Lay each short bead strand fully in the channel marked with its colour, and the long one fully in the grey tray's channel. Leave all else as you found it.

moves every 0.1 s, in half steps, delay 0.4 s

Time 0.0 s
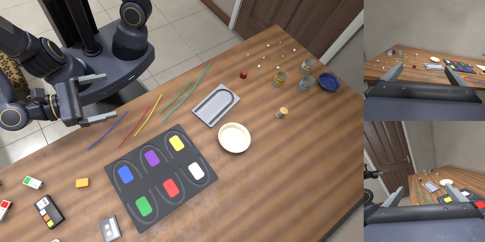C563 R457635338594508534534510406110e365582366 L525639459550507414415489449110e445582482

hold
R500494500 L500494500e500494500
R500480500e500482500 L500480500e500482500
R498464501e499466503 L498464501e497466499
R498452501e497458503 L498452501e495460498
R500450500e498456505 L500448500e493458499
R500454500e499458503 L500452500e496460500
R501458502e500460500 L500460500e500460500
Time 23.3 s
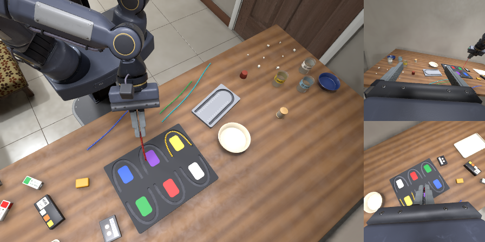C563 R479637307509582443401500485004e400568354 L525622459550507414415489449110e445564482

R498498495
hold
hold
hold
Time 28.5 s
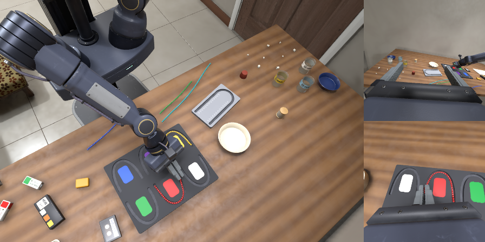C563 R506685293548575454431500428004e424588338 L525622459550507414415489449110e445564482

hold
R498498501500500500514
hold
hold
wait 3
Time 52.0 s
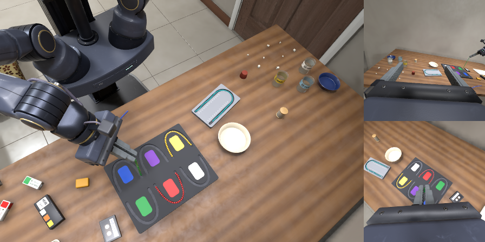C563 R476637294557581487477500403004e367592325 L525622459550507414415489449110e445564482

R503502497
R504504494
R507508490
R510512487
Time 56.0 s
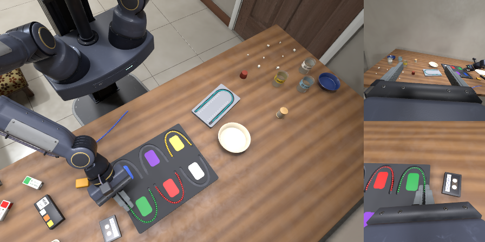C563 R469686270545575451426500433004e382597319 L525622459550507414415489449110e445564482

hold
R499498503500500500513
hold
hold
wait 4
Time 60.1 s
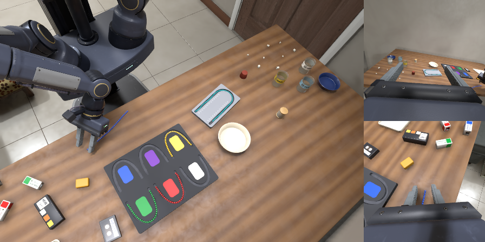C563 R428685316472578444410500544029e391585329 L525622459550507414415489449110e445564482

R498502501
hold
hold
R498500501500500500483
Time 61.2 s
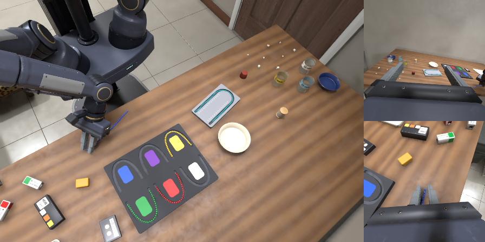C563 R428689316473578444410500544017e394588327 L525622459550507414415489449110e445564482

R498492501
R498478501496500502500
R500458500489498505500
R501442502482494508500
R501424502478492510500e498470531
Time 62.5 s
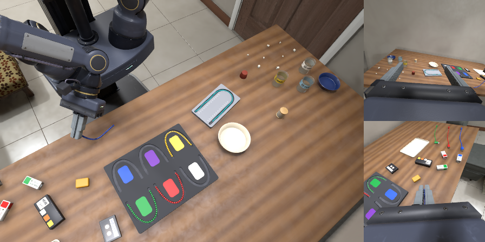C563 R428658316473563428406500535004e386574341 L525622459550507414415489449110e445564482

R516466491500486500500
R527476482498484501500
R539482474500484500500
R554490463500484500500
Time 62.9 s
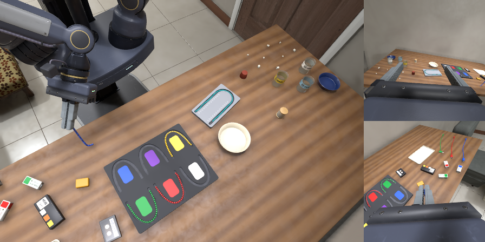C563 R429642315481564425403500525004e373567356 L525622459550507414415489449110e445564482

R569494454499484498500
R585498445499484498500
R595498438500484500500e557534431
R597500437500486500500e560540432
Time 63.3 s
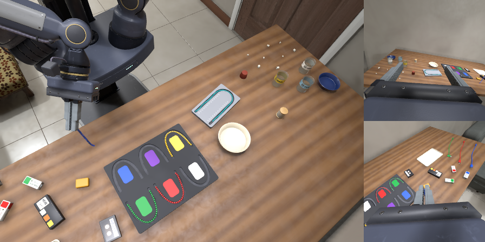C563 R436637311489564424401500514004e371566358 L525622459550507414415489449110e445564482

R598500435499486498500
R593498439497488499500
R587498444497488499500
R570498456499488498500
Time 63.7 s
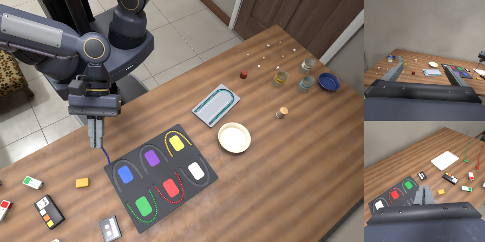C563 R455637298498564423400499502004e381571346 L525622459550507414415489449110e445564482

R553498468499490498500
R538498477
R526498484499496498500
R516498491499496498500
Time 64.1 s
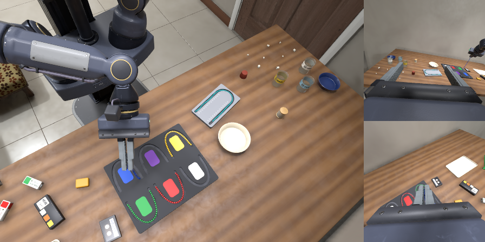C563 R475637285505564423400499494004e395580335 L525622459550507414415489449110e445564481

R507498497500496500500
R502498499
hold
hold
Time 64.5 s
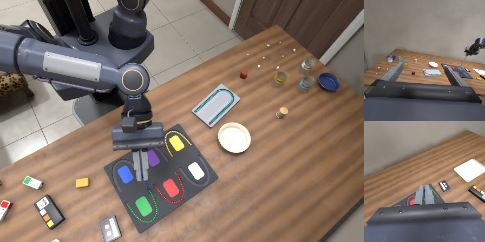C563 R483637280508564423401500489004e401584332 L525622459550507414415489449110e445564481

hold
hold
R497496503
hold
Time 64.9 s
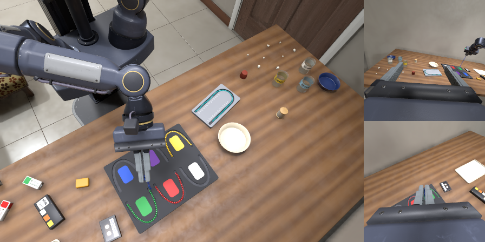C563 R484637280509564423401500488004e402584332 L525622459550507414415489449110e445564482

R495498504
R493502505
R492504508
R490508513
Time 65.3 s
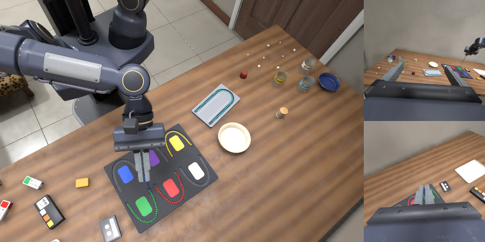C563 R484637280509564423401500488004e402584332 L525622459550507414415489449110e445564482

R488512516
R487510519
R485508520
R483506525
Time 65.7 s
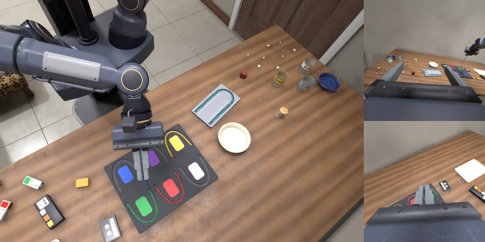C563 R483638281509564423401500488004e401584332 L525622459550507414415489449110e445564482

R481504526
R479502527
R479502527
R480502529
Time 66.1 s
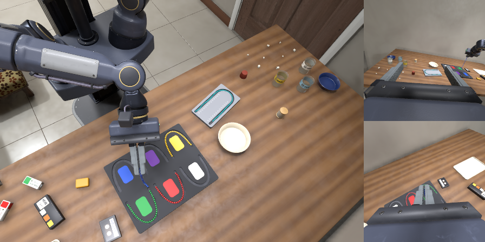C563 R480640285509564423401500488004e399582333 L525622459550507414415489449110e445564482

R482502528500500500500e486494504
R482504528500498500500
R481506526500496500500
R479512527500492500500
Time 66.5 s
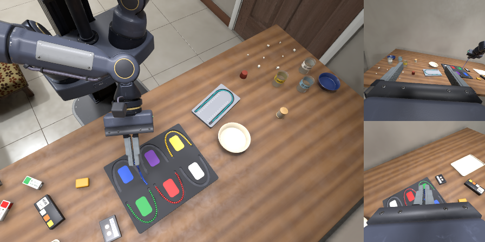C563 R476641291510563423401500488004e396580335 L525622459550507414415489449110e445564482

R478522525500490500500
R476538524500488500500
R475550522500484500500
R469558518500482500500
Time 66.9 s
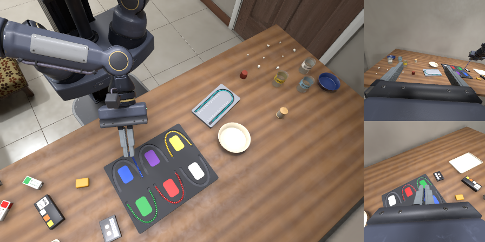C563 R472642297511563423401500485004e393578336 L525622459550507414415489449110e445564482

R465560515502480499500
R462554508503478501500
R461544502503476503500
R464540494505476502500
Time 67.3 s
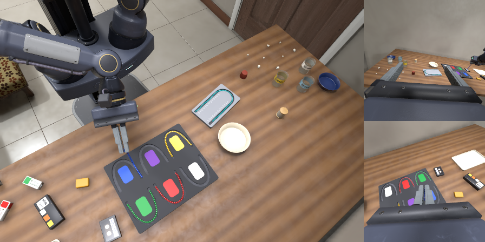C563 R467651302520563425403500475004e388577338 L525622459550507414415489449110e445564482

R469540483505476502500
R477542473505476502500
R485540467505476502500
R493538464505478502500
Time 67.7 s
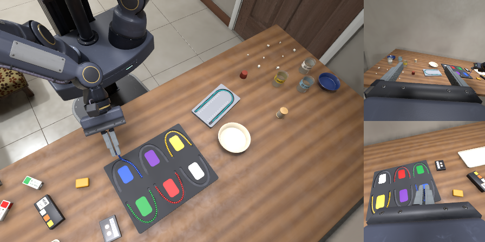C563 R459663303531565430409500459004e381576338 L525622459550507414415489449110e445564482

R500538461505482502500e486530469
R506538460503486503500
R512538462503486503500
R516536467503490501500
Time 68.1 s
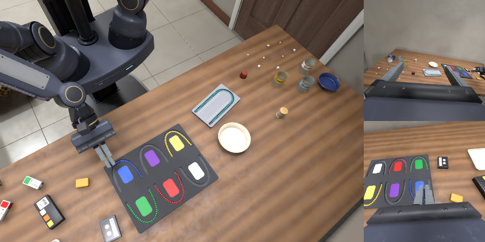C563 R454672297542568440418500443004e374578337 L525622459550507414415489449110e445564482

R516532471501494502500
R514524476
R510512483
R506506489
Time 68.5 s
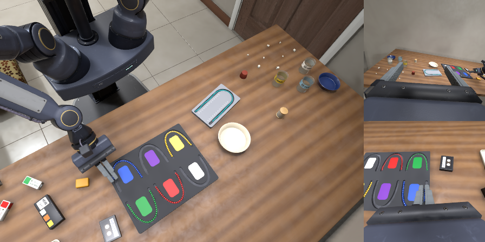C563 R456681288547571447425501434004e373585330 L525622459550507414415489449110e445564482

R504502494
hold
hold
R500498500
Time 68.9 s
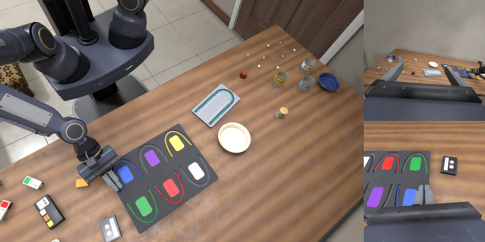C563 R459685283547571448426500433004e375590325 L525622459550507414415489449110e445564482

hold
hold
R499500503500500500514
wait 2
R500498500
hold
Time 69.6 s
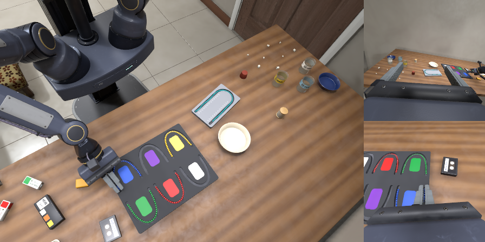C563 R460686283547571448426500433004e376591324 L525622459550507414415489449110e445564482

hold
R498492501
R498482501499498498500
R493458503499494498500
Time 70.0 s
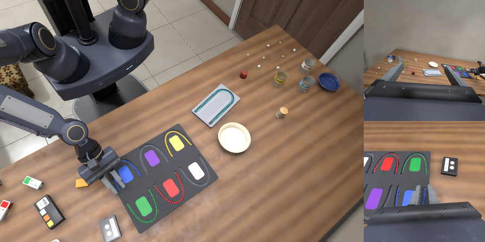C563 R460686283547571448426500433018e376591324 L525622459550507414415489449110e445564482

R488440503500492500500
R485444505500492500500
R483456505500492500500
R483464505500494500500
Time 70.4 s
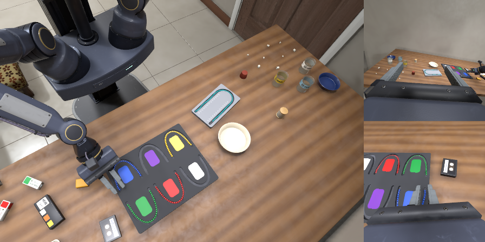C563 R460683283548571448426500432018e376589325 L525622459550507414415489449110e445564482

R482464504500494500500
R482464504500494500500e499470542
R480464504500494500500e482480534
R472464506500494500500e456492524
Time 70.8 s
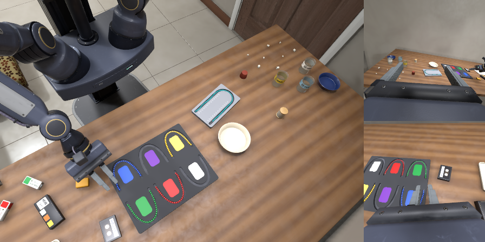C563 R456672284551571451431500428018e374579336 L525622459550507414415489449110e445564482

R466462506500492500500e437502521
R461464506500492500500e435508520
R464466507500492500500
R464468507500492500500
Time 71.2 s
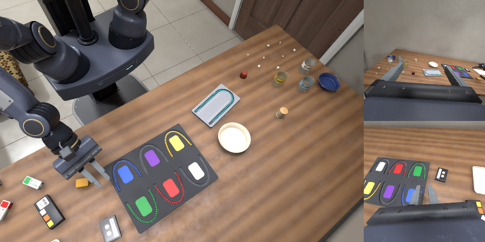C563 R452664284553571453434500425018e372573345 L525622459550507414415489449110e445564482

R472476506500494500500
R485488505
R495496502500498500500
hold
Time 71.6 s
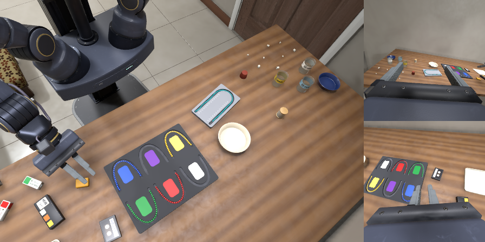C563 R444656286556571456438500422018e359574349 L524621459550507414415489449110e445564482

hold
hold
hold
hold
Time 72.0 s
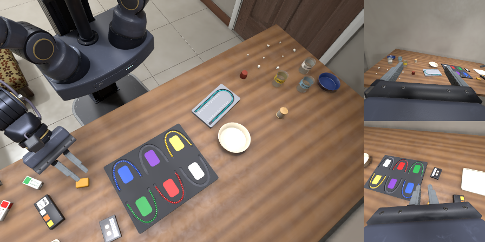C563 R441654286557571458440500420018e353574352 L525622459550507414415489449110e445564482

hold
hold
hold
hold
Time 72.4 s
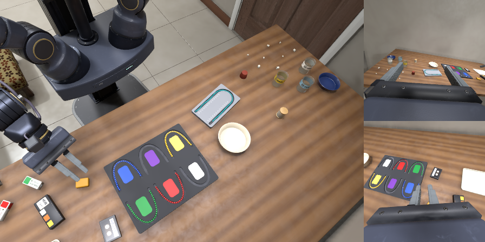C563 R441654286557571458440500420018e353575352 L525621459550507414415489449110e445564482

hold
hold
hold
hold
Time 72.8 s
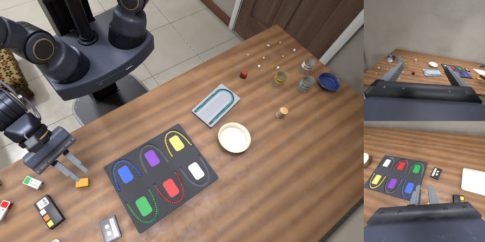C563 R441654286557571458440500420018e353575352 L524621459550507414415489449110e445564482

done
